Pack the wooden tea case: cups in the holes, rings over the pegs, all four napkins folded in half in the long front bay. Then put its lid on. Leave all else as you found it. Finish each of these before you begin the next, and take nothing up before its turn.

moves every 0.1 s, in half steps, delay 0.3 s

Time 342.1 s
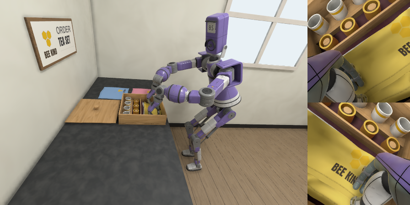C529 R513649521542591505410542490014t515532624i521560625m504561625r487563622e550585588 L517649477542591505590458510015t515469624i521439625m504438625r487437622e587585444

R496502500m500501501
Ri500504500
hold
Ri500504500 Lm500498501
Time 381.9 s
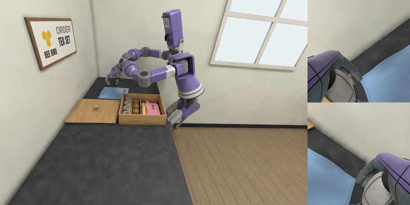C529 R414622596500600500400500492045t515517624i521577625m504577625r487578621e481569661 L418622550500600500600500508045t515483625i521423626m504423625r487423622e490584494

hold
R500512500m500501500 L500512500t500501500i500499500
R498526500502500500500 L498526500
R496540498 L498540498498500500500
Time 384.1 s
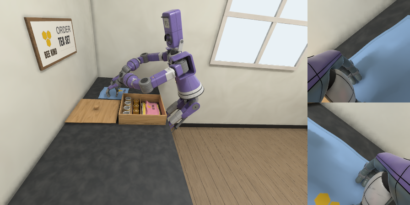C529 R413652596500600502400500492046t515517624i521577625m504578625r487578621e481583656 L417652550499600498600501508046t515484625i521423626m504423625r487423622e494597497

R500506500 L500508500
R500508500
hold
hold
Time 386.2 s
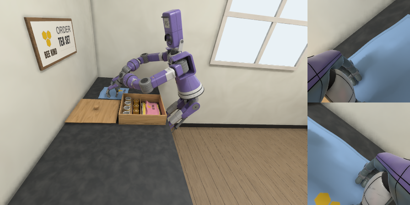C529 R413653596499600502400499492040t515519624i521573625m504575626r487572622e481584656 L417653550500600499600501508040t515481625i521424626m504428625r487428622e494598498

Rt500510500i500495500r500495500 Lt500495499m500505500r500506500
Rt500501499m500498500r500502500 L500510498498500500500t501493499m500503500
Rt501506498i500491498m500494500r500499500 Lt501493498i500505500m500502500r500499500
Rt501511495i499488496m500492499 Lt501486496i500508499m500502499
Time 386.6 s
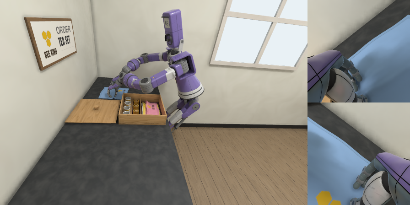C529 R413653596499600501400499492022t515532625i521562626m504576625r487560622e481584656 L417653550500600499600500508022t514469625i521424626m504440625r487440622e494598498

R504510502502500500500t502514495i499487496m500493499 Lt502480493i500511498m500503498
Lt502480494i500510498m500504498
Rr500499500 Lt502489496
Ri500493498m500499500 L500506498500498502500r500501500
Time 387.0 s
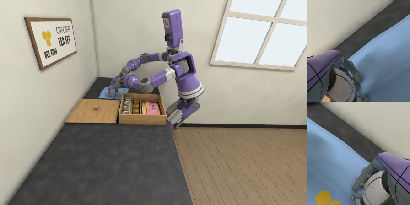C529 R413653596499600501400499492005t516541621i521554624m504569625r487559622e481584656 L417653550499600498600501508013t515464624i521428625m504443625r487440622e494598498

Rt501505499m500498500r500499500 Lt500495498i500504499m500503499
R502506502500500500500t499491504i500503501m500500501r500498500 L502506498r500502500
Rt499493504m500495501 Lt500495498i500502500m500504499
Rt499493503i500502501m500493501
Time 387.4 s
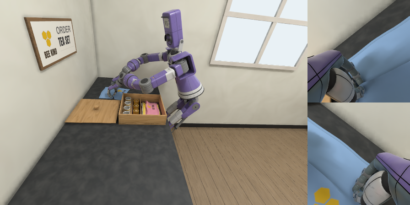C529 R413653596498600502400499492001t516544620i521554625m504566624r487558622e481584656 L417653550498600499600502508000t517453620i521436624m504444624r487440622e494598498

R500500500500500500500t501503499i500497499m500499499r500498500 L500500500500500500500t500494498i500503500
Rt501510496i500491497m500498498r500497500
R500502500t502515494i499488496m500498498r500497500 Li500503499m500504499r500501500
Lt500493498i500503499m500505499
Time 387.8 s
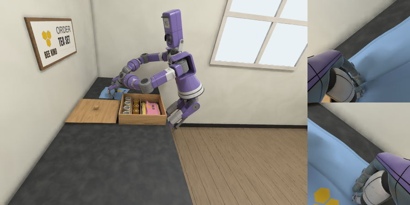C529 R413653596498600501400498492004t515539624i521555625m504562625r487556622e481584656 L417653550498600499600502508000t516453621i521437624m504445624r487441622e494598497

Rt502511496
Lt500493497i500503499r500501500
Rt502510497i500492497 Lt500492497i500504499m501505498r500502500
Rt501494502i501505500m500500502r500503500
R500498500m500499502 L498500500
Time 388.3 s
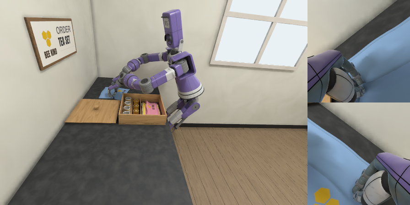C529 R413653596498600501400498492000t514544622i520552625m504560623r487554622e481584656 L417653550498600499600502508000t517453621i521437624m504446625r487443622e494598497

R500492500500500498500t501494502m500498502r500503500 L498498500502500498500
R500486500t500499500i500500501m500501500r500499500 L498494500
R500484500500500498500t501507498i500496499m500500499r500497500 L498492500502500498500
R500486500t500499500i500500501m500498500r500501500 L500492500t500493497
R500490500498500498500i500502500r500502500 L500492500502500498500t500494498
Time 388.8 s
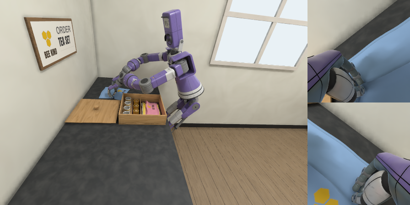C529 R413652596499600501400499492004t515538624i521556625m504559626r487556622e481584657 L417653550499600499600501508000t517453621i521437624m504445625r487444622e494598497

R500494500
Lt499495498
Li500503500r500501500
Lt499496499i500502500m500505498
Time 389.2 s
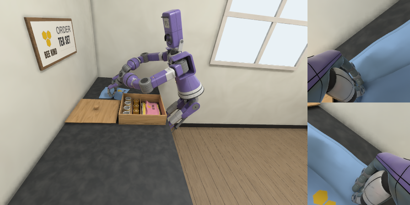C529 R413649596500600501400500492003t515538624i521556625m504557626r487557622e481582657 L417651550500600500600500508000t517452622i521438624m504445625r487444622e494597497

Lt499497499
Lt499498499
Rt500497500i500503500m500502500r500503500 Lt499499500i500501500r500501500
R502500500t500492500i500508500m500508500r500508500 Lt498501500i499500500m500504499
R502498500t500487500i500513500m500512499r500511500 Lt498501501i500499500m500503499
R502498502t500483500i500517500m500515500r500514500 Lt498502501
R502498500t500482500i500517500m500514500r500516500 Lt498503501i500499500
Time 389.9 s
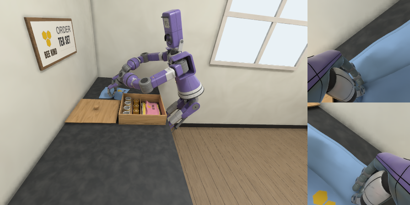C529 R413649596500600501400500492005t515537624i521557625m504557626r487558622e481582657 L417651550500600500600500508000t517453622i521437625m504446626r487445622e494597497

R504498500i500512500m500513500r500514500 Lr500501500
R506496500m500508500 Lt498503501i500499501
Lm500501500
R504498502 Li500499500
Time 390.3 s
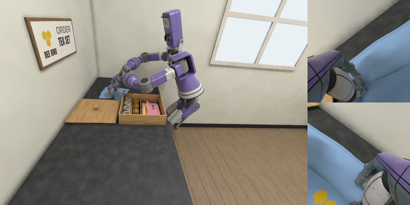C529 R414649596500600500400500492040t515519624i521575625m504573625r487573622e481582658 L417651550500600500600500508000t517454623i521436625m504447626r487446622e494597497

R506498502 Lm500501500
R506500500
R504502500
R504502500
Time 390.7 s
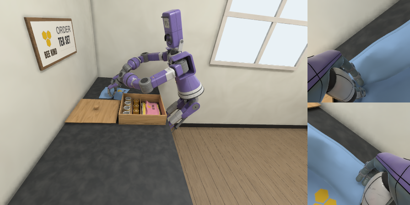C529 R415648596500600501400500492054t515512624i521581625m504581625r487582622e481582659 L417651550500600500600500508001t516457624i521435625m504448626r487447622e494597497

R504502500
R502504500
Lt499501500
R502502500
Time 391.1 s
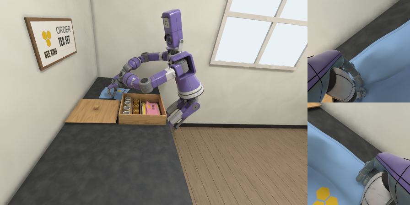C529 R416648596500600500400500492054t515512624i521581625m504581625r487582622e482582659 L417651550500600500600500508001t516457624i521435625m504448626r487447622e494597497

hold
hold
hold
R500504500
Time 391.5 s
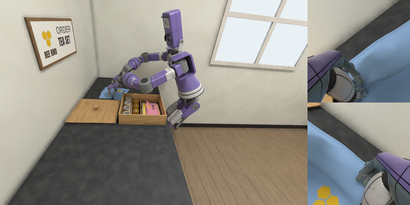C529 R416649596500600500400500492054t515512624i521581625m504581625r487582622e482582659 L417651550500600500600500508001t516458624i521435625m504448625r487447622e494597497

R498510500
R498514500
R500514500502500502500
R500512500
R500508500
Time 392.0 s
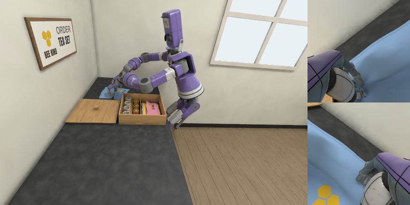C529 R416650596500600500400500492054t515512624i521581625m504581625r487582622e482583659 L417651550500600500600500508001t516458624i521435625m504448625r487447622e494597497

R500504500
hold
hold
R500502500
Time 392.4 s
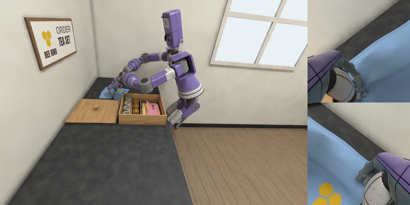C529 R416652596499600501400499492054t515512624i521581625m504581625r487582622e482584658 L417651550500600500600500508001t516458624i521435625m504448625r487447622e494597497

R500504500
R500506500
R500508500
R500510500
hold
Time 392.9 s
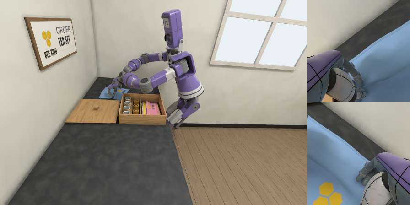C529 R416653596499600501400499492054t515512624i521581625m504581625r487582622e482584658 L417651550500600500600500508001t516458624i521435625m504448625r487447622e494597497

hold
Rt501501501
hold
hold
Rt502502500
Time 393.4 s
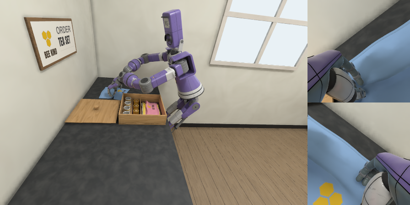C529 R416653596499600501400499492054t514512625i521581625m504581625r487582622e482585658 L417651550500600500600500508001t516458624i521435625m504448625r487447622e494597497

hold
hold
R502510502500500500500
R500510500500500498500
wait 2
Rt502502500
hold
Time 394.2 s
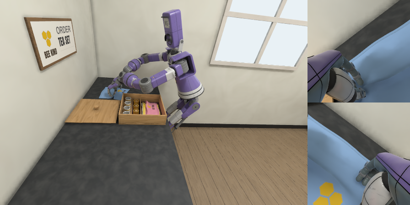C529 R416653596500600501400500492054t515512624i521581625m504581625r487582622e482585658 L417651550500600500600500508001t516458624i521435625m504448625r487447622e494597497

Rt501504500i500497500m500498500r500497500 Lt499498499i500501500m500501499
Rt501509500i500492500m500492500r500492500 Lt500493498i500504499m500503499
Rt500512500i500488500m500488500r500488500 Lt500488496i500507499m501504498
Rt501501500i500488500m500488500r500488500 Lt501485495i500508498m501505498
R502510502i500488500m500488500r500488500
Ri500501500m500488501r500488500 Lm500506497r500501500
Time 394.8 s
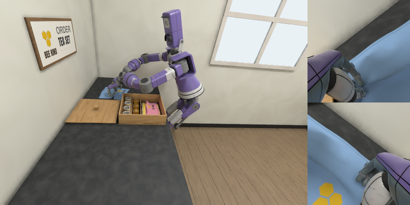C529 R416653596500600501400500492050t515513624i521579625m504577625r487577622e482585658 L417651550500600500600500508000t516456624i521437625m504448626r487447622e494597497

Rt500501500i500497499m500494500r500495500
R506510502t500510499i499493498m500501499
Rt501516498i499489498m500500498 Lm501506497
Rt501519497i500489498m500498498
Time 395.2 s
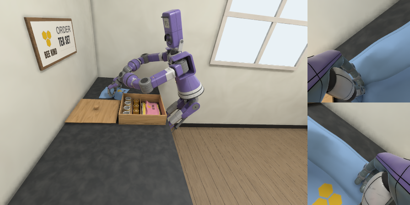C529 R415653596499600501400499492040t515513624i521574626m504563626r487562622e482585658 L417651550500600500600500508000t518452623i521439624m504448626r487447622e494597497

Rt501518497m500497499r500499500
Rt501516497i500495499m500496499r500498500
Rt501511498i500496500m500496500r500497500
Rt500494502i500505502m500501502
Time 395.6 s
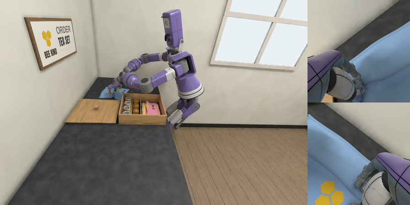C529 R416653596501600501400501492021t515525623i521561623m504562624r487562622e482585658 L417651550500600500600500508000t518452623i521439624m504449625r487448622e494597497

Ri500502502m500499502r500497500
Ri500501502m500498501
Rm500498501
R500502500i500498501
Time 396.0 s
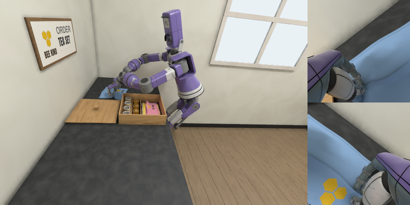C529 R416654596500600501400500492012t516532622i521559624m504559624r487559622e482585658 L417651550500600500600500508000t518452623i521439624m504449625r487448622e494597497

Rt500503500i500501500r500497500
Rt500511498i500497499m500498499r500496500
Rt501518496i500494497m500496498
R500502500t501516496i500493498r500498500
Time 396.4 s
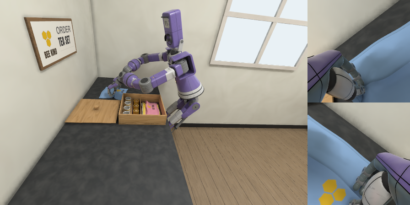C529 R416653596500600501400500492018t515525624i521558625m504557625r487557622e482585658 L417651550500600500600500508000t518452623i521439624m504449625r487448622e494597497

Ri500494498m500496499r500498500
hold
Rt500506499i499495499m500497500r500498500
Rt500506498r500498500
